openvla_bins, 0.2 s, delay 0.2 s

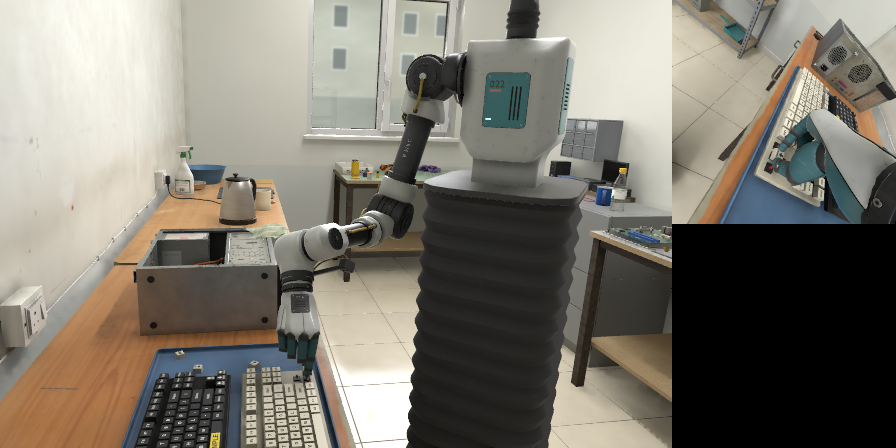R -56 267 945, -4 97 23, 15 24 -96, 3, tips 15 34 124, 16 59 126, 7 45 63, -10 43 56, -22 41 51. Base. Camera 529, 3 -97 -24

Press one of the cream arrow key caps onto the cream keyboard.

128 129 128 128 128 128 0 128 128 128 128 128 128 128 128 128 128 128 128 128 128 128 128 128 128
